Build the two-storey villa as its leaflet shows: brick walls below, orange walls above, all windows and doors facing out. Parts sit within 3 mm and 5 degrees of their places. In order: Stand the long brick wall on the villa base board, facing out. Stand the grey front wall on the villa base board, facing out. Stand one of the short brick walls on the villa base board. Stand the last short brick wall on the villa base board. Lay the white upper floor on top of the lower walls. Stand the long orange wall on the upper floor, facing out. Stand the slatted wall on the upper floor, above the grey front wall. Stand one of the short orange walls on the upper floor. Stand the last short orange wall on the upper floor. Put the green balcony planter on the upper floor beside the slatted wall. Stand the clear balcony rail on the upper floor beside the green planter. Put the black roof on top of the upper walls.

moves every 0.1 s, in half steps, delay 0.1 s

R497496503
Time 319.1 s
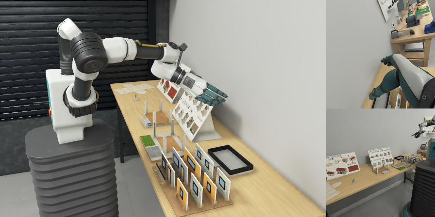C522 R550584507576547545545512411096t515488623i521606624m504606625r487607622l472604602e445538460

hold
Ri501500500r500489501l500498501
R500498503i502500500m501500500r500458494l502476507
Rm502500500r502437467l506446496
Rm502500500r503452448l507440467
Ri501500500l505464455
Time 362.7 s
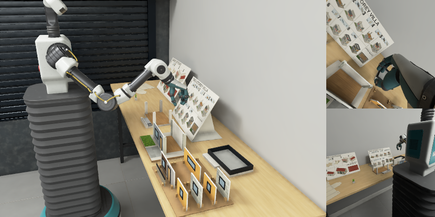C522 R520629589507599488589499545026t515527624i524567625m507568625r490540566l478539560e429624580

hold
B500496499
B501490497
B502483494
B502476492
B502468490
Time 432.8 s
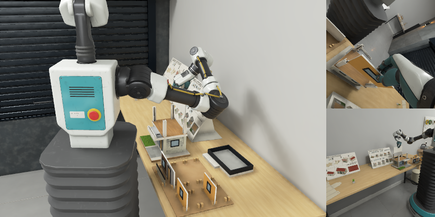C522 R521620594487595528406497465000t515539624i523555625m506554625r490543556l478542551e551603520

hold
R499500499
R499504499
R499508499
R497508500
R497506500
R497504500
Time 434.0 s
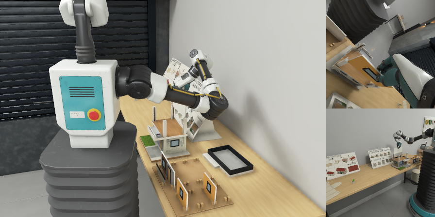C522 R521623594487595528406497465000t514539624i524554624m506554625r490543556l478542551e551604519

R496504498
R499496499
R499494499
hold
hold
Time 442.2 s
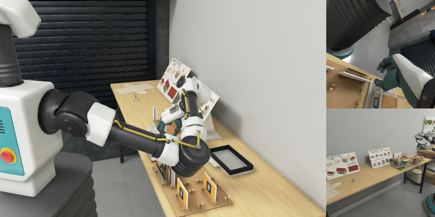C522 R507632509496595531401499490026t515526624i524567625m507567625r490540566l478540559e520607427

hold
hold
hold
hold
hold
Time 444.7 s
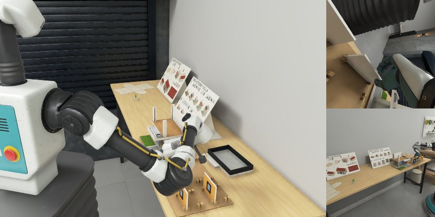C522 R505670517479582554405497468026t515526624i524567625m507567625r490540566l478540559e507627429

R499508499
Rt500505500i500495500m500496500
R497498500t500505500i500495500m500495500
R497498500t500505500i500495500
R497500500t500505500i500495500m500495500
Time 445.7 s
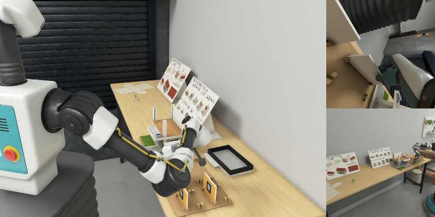C522 R505672517480582554405497468002t515537625i525554626m507555626r490540566l478540559e506628430

Rt502516494i498494497m499495497r500500497l501500497
Rt502517494i498492497m499494497r500500497
Rm500493497r500500497l501500498
R500488500r500500497l501501498
R501472501l500500498
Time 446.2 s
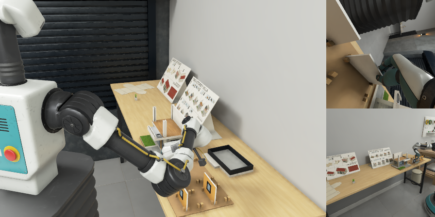C522 R505673517479582554405497468000t515539624i524554626m507555625r490540562l479540556e506628430

R501444504r500500497l500500498
R501416504
R498398504500502500500r500501497l500501498
R498388504
R500388511500504500500
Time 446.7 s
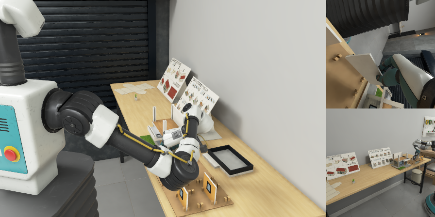C522 R506655518480582554405497469000t515539624i524554626m507555625r490541558l478541553e511621428

R505390520500508500500r500501498l500501498
R509394530499512501500
R510396537500516503500
R513398543500520503500r500502499
R513400543500520503500
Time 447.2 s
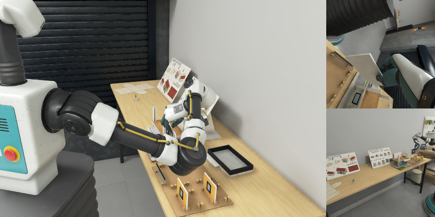C522 R508629524485582555402496478000t515539624i524554626m507555625r490542556l478542551e517611433

R510412537500518503500
R506434527501514501500
R504460516501510501500
R498480504
R497492500
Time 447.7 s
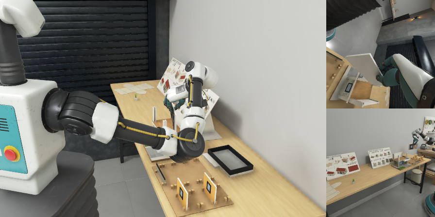C522 R511612531490582556401494491000t515539624i524554626m507555625r490543555l478542551e517608443

hold
hold
hold
B505499505
B515499514
B526498524
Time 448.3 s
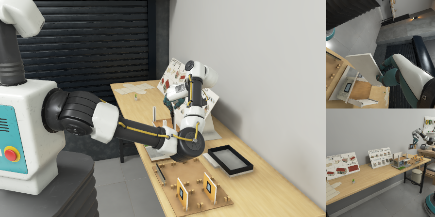C522 R510612533489582557401494490000t515539624i524554626m507555625r490543555l478542551e517608444

B535498532
B541497537
B544497540
B544497540
B539497537
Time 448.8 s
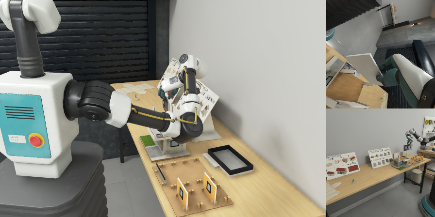C522 R503612566482582555403494478000t515539624i524554626m507555625r490543555l478542551e519608475

B532498531
B524498524
B514499513
R497494491t502514495m499492496
hold
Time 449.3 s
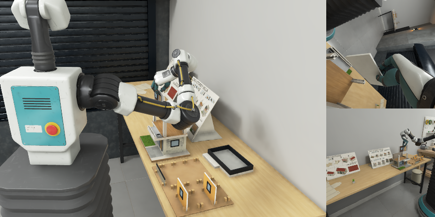C522 R494612586478582553405494469000t515539624i524554626m507555625r490543555l478542551e520607500

hold
hold
hold
hold
hold
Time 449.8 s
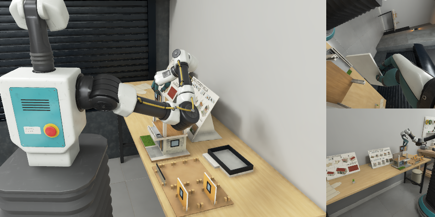C522 R494612585478582553405494470000t515539624i524554626m507554625r490543555l478542551e519608501

hold
hold
R497510494
R497524497500498500500
R497534497499496499500
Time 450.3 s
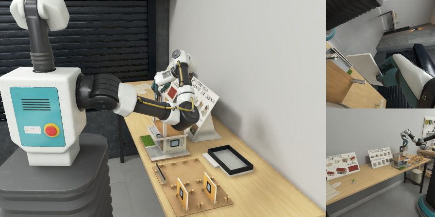C522 R494614585478582553405494470000t515539624i524554626m507554625r490543555l478542551e519608500

R497532497499496499500
R499518496
R497504497
hold
hold
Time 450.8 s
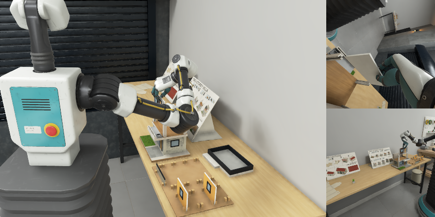C522 R494620585477582552406494468000t515539624i524554626m507554625r490543555l478542551e519610499

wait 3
R499502499
R499506499499500501500
R499508499
R499506499
R497504497
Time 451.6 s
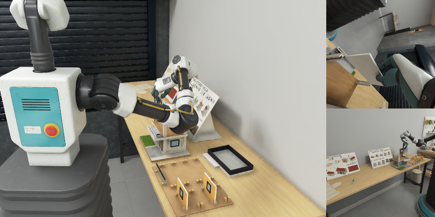C522 R495621585477582552406493468000t515539624i524554626m507554625r490543555l478542551e518611499

R496504498
R496502498
R499502499
R499502499
R497504497
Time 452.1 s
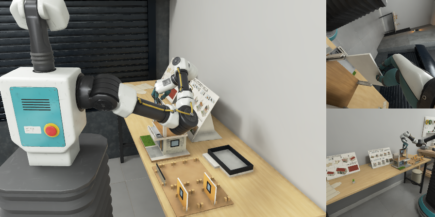C522 R494623585477582552406493468000t515539624i524554626m507554625r490543555l478542551e518612499

R496506498
hold
R497500497
hold
hold
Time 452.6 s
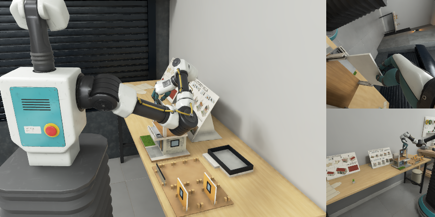C522 R494624585477582552406493468000t515539624i523554626m507554625r490543555l478542551e518612498

R497528497
R497556497
R497574497
R499566499
R499554499
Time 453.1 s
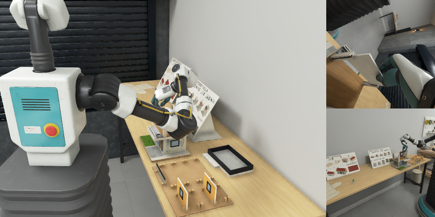C522 R494634585477582552406493468000t515539624i523554626m507554625r490543555l478542551e516616496

R499538499
R499524499
R497516497
R497508497
hold
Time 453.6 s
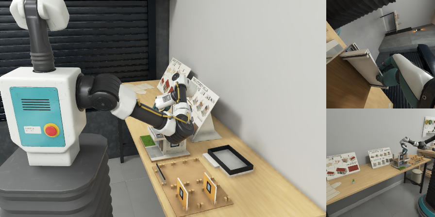C522 R494644585477582552406493468000t515539624i523554626m507554625r490543555l478542551e514620495

hold
Rt501507498i499496498m499496498
Rt501500500i500499500m500499500
Rt500498500i500502500m500502500
Rt500496500i500504500m500504500
R499496499t500490500i500513501m500511500r500499502l500499501
R497494500t500489500i500512500m500511500r500496504l501498505
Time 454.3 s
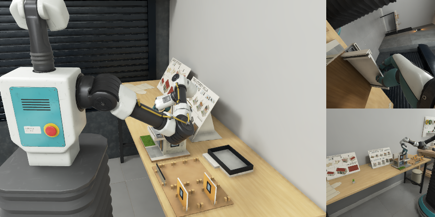C522 R495645585477582552406493468007t515535624i523557626m507558625r490543555l478542551e514620495

R497484500t500493500r500499505l500499504
R496474498i500502499r500499503l501498504
R496456498r499501504l501499504
R499444499l501499504
R499448499r500501503l500500503
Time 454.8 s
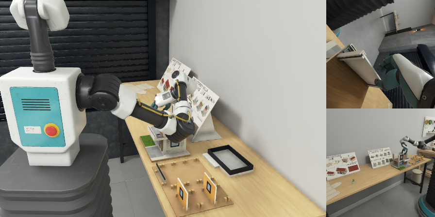C522 R494639585477582552406494468026t515526625i523567625m507568625r490541562l479539557e515618495

R497462497r500500502
R496480498
R499490499r500499501
hold
Rr500499501
hold
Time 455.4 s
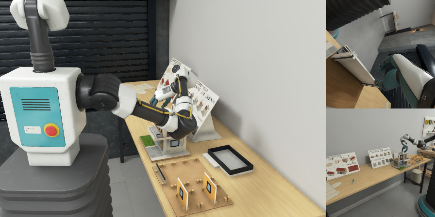C522 R494633585477582552406493468026t515526625i523567625m507568625r490541565l478539559e517615496

B497500496
B489499485
B477498469
B465498452
B455498439
B448498431
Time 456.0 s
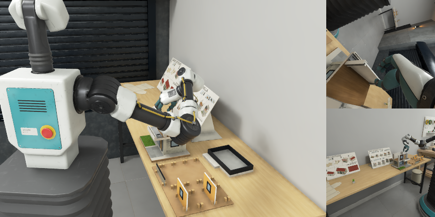C522 R504633571481583553403493475026t515526625i523567625m507568625r490540566l478539559e520615478

B445498427
B447498427
B451498432
R496498510500500500500 B458498442
R498500507 B468498456
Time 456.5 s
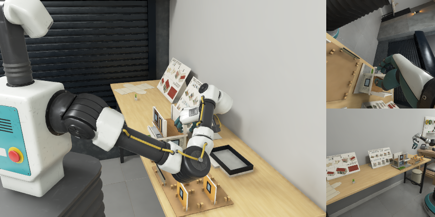C522 R526632514495582557400493500026t515526625i523567625m507568625r490540566l478539559e519615425

B479499471
hold
hold
hold
hold
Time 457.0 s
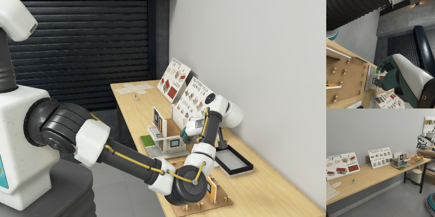C522 R530632494500582557401493509026t515526625i523567625m507568625r490540566l478539559e515616406

hold
hold
hold
hold
hold
